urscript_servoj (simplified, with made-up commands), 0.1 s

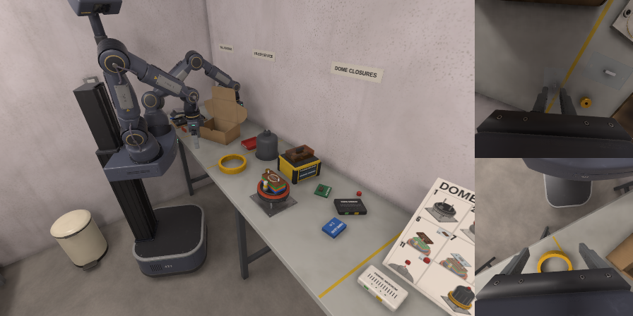R joints -11 10 5 127 -26 52 33, 326 -171 1026, 0 0 -100, -1 100 0, 100. L joints -1 53 -33 74 8 51 23, 553 365 898, -1 0 -100, -72 69 0, 23. Torso joints 573. Base. Camera 458 -1175 1548, 5 84 -54, 99 -10 -7
right: servoj([-0.1842, 0.1684, 0.0888, 2.2103, -0.4515, 0.9085, 0.5730])
right: rq_move(23)
left: servoj([-0.0162, 0.9224, -0.5707, 1.2942, 0.1469, 0.8986, 0.3978])
left: rq_move(201)
set_torso([0.573])
set_base([0.000, 0.000, 0.0000])

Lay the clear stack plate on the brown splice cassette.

left: servoj([-0.0122, 0.9263, -0.5692, 1.2928, 0.1477, 0.8948, 0.3958])
